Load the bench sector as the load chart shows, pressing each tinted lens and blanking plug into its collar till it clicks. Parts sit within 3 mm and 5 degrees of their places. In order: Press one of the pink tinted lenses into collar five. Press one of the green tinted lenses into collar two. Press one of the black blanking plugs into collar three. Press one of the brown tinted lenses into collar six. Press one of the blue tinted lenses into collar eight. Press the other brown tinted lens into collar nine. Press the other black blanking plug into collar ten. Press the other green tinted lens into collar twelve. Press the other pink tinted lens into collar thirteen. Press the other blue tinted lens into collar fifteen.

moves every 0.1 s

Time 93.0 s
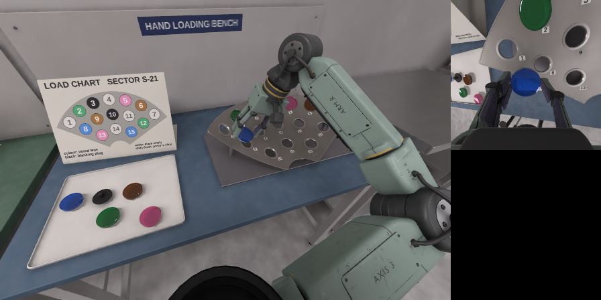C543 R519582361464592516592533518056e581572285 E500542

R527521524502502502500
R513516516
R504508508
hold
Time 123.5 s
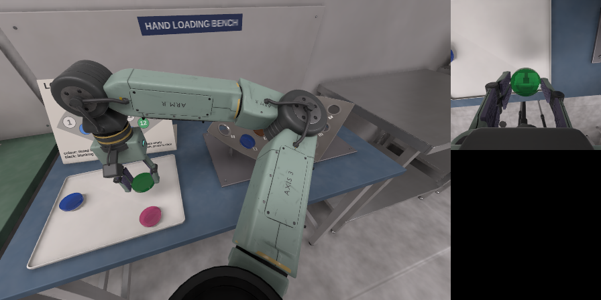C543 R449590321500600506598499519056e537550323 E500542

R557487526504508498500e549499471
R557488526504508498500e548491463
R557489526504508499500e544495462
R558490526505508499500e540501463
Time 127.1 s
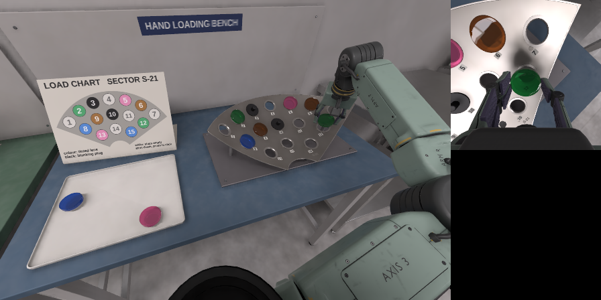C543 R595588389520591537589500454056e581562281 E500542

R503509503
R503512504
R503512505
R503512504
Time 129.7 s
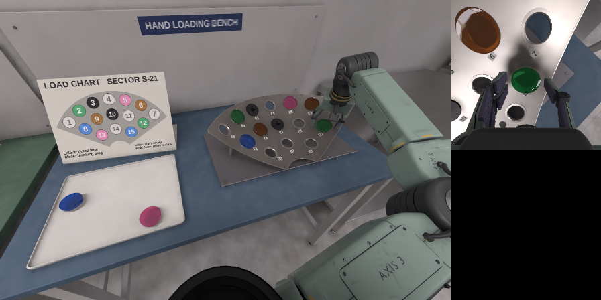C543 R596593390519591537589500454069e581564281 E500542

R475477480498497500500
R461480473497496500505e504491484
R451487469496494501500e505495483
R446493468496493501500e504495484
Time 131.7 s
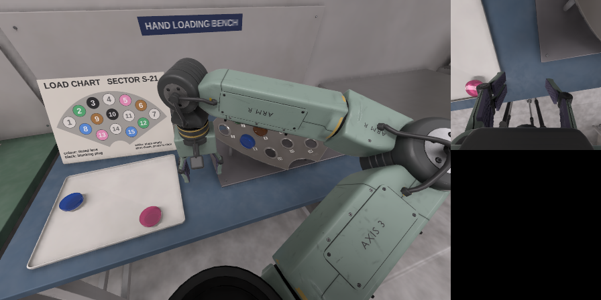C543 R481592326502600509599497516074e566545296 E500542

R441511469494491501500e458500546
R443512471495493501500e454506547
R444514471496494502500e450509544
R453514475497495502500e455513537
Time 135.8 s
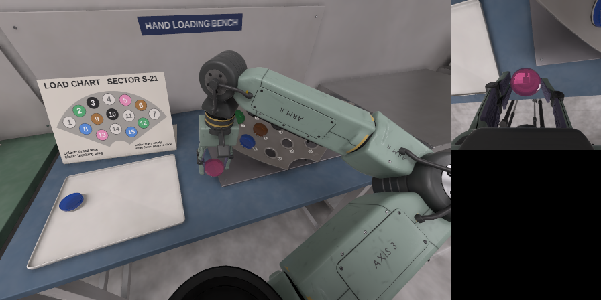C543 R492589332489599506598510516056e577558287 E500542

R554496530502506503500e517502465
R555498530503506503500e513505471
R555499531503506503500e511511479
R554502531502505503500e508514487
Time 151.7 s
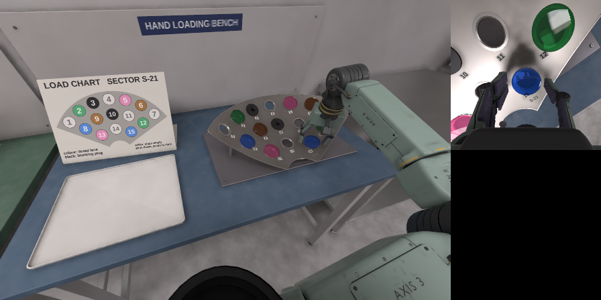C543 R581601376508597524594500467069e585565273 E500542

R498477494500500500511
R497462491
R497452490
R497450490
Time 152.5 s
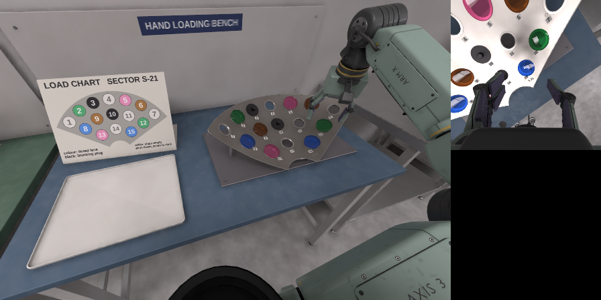C543 R580573370508597525594500467080e581550272 E500542

hold
hold
hold
hold
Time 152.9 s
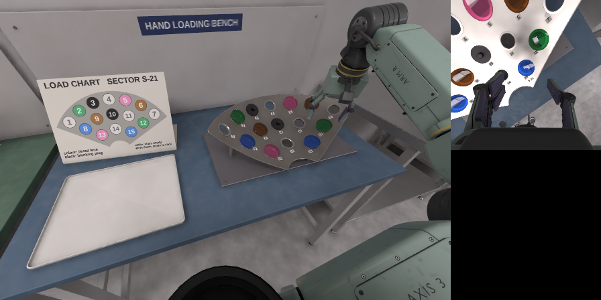C543 R580573370508597524594500467080e581550272 E500542

hold
hold
hold
hold
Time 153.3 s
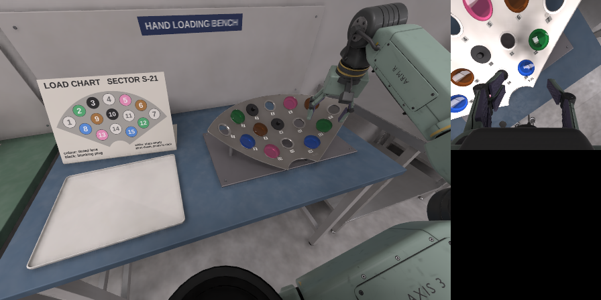C543 R580573370508597524594500467080e581550272 E500542

done
